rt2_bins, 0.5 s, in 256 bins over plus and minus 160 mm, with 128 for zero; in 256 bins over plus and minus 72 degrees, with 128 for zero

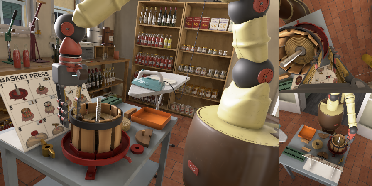R 643 -118 185, 0 0 -100, 90 43 0, 25. Base. Camera 644 467 460, -36 -89 -29, -93 34 11

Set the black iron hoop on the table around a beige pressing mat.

0 122 125 127 128 128 128 255 128 128 128
